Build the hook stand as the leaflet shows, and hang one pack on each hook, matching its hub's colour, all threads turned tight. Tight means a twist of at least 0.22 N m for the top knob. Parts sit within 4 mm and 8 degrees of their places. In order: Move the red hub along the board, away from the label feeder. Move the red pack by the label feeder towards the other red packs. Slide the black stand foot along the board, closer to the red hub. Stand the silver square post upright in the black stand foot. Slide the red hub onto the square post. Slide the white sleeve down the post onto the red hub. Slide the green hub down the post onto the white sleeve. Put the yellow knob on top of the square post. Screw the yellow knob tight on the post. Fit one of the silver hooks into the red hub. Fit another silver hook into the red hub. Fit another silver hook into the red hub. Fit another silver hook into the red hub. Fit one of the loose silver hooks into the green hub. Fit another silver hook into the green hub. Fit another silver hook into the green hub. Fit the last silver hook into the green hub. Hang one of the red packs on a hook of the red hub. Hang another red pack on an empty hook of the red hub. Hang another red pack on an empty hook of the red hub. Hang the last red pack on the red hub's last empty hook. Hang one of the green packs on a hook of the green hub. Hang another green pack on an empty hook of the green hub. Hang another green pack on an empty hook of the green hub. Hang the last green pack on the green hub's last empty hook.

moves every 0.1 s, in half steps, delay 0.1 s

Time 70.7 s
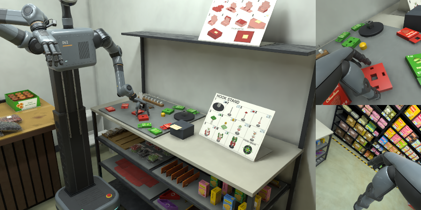C520 R386555539500600500567499426096t517487622i529606623m506607625r482607621e284511591 L471689712508594467407495463051t516500624i527411628m506455564r486458557e416583778

L500474500i501491498m500500506r500503507e508480509
L500486500i501491498m500500506r500501506e504490505
Lt500502500i501492498m500501505r500500504e502496501
Lm500501504r500500503
hold
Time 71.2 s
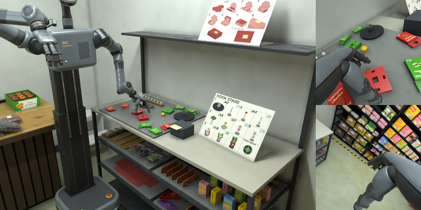C520 R386555539500600499567499426096t517487622i529606623m506607625r482607621e284511591 L471685712508594467407495463061t517508623i528404627m506456573r487460566e417581779

L500500497t500496500m500500501
L509498482507508500500t500495500i500499498m500500501
L517496460515516504500t500495500
L525490433522524504500t500496500i500500499
L526486412528532503500t500497500i500503499e574528458
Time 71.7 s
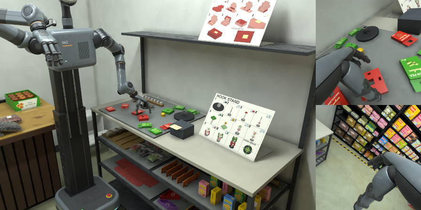C520 R385555539501600499567499426096t517487622i529606623m506607625r482607621e284511591 L474685704504597476404497473056t517502624i528404625m506456575r487460566e424583775

L527484400533538502500t500497500i500503500e578534446
L528482399536540499500t500489501i499512501m500500498r500500498e573540435
L531480401538542496500t500499500i500501500m500499500r500499500e568540429
L538480406539544491500i500500499m500500501r500500501e564536423
L548480416541548488500t500505499i500496499m500500501
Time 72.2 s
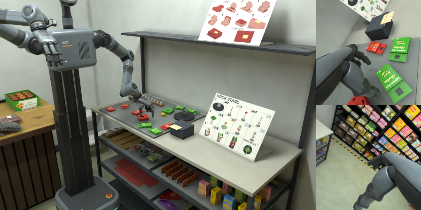C520 R386555538501600499567499426096t517487622i529606623m506607625r482607621e284511591 L482680679503600509401503510048t517497624i528409625m506456575r487460566e444593758

L559482427541550485500i500499500
L571488445539550481500
L578494466537550477500
L584502488535550473500
L588510503531548471500e530480477
